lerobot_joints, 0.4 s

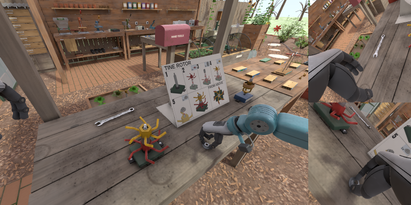R joints 77 66 -76 113 75 -49 6, 503 -244 16, 0 1 -100, 75 66 1, 6, tips 16 32 124, 15 62 125, 6 44 75. L joints 125 77 -75 134 90 -94 57, 401 297 262, 0 0 -100, -100 0 0, 49, tips 15 -15 124, 21 -78 125, 4 -79 125. Torso joints 248. Base. Head -4 35. Camera 180 -5 460, 82 -5 -57, -6 -100 0
{"right_j1.pos": 76.8, "right_j2.pos": 66.3, "right_j3.pos": -76.3, "right_j4.pos": 112.8, "right_j5.pos": 75.1, "right_j6.pos": -49.1, "right_j7.pos": 5.9, "right_grip.pos": 6, "right_thumb_x.pos": 15.6, "right_thumb_y.pos": 31.8, "right_thumb_z.pos": 124.4, "right_index_x.pos": 15.4, "right_index_y.pos": 62.3, "right_index_z.pos": 125.0, "right_middle_x.pos": 6.0, "right_middle_y.pos": 43.9, "right_middle_z.pos": 74.6, "left_j1.pos": 125.5, "left_j2.pos": 76.8, "left_j3.pos": -75.2, "left_j4.pos": 133.7, "left_j5.pos": 90.3, "left_j6.pos": -94.1, "left_j7.pos": 56.6, "left_grip.pos": 51, "left_thumb_x.pos": 15.1, "left_thumb_y.pos": -15.2, "left_thumb_z.pos": 124.1, "left_index_x.pos": 21.3, "left_index_y.pos": -78.5, "left_index_z.pos": 125.2, "left_middle_x.pos": 3.7, "left_middle_y.pos": -78.9, "left_middle_z.pos": 125.5, "t1.pos": 248.3, "forward.pos": 0.0, "left.pos": 0.0, "turn_left.pos": 0.0, "pan.pos": -3.5, "tilt.pos": 35.0}

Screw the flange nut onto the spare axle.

{"right_j1.pos": 77.1, "right_j2.pos": 66.3, "right_j3.pos": -76.1, "right_j4.pos": 113.0, "right_j5.pos": 75.5, "right_j6.pos": -49.6, "right_j7.pos": 6.0, "right_grip.pos": 0, "right_thumb_x.pos": 16.4, "right_thumb_y.pos": 43.5, "right_thumb_z.pos": 120.5, "right_index_x.pos": 17.5, "right_index_y.pos": 46.8, "right_index_z.pos": 121.1, "right_middle_x.pos": 6.0, "right_middle_y.pos": 43.9, "right_middle_z.pos": 70.0, "left_j1.pos": 125.4, "left_j2.pos": 76.9, "left_j3.pos": -75.2, "left_j4.pos": 133.7, "left_j5.pos": 90.3, "left_j6.pos": -94.1, "left_j7.pos": 56.6, "left_grip.pos": 51, "left_thumb_x.pos": 15.3, "left_thumb_y.pos": -15.3, "left_thumb_z.pos": 124.1, "left_index_x.pos": 21.3, "left_index_y.pos": -78.5, "left_index_z.pos": 125.2, "left_middle_x.pos": 3.7, "left_middle_y.pos": -79.0, "left_middle_z.pos": 125.4, "t1.pos": 248.3, "forward.pos": 0.0, "left.pos": 0.0, "turn_left.pos": 0.0, "pan.pos": -3.5, "tilt.pos": 35.0}
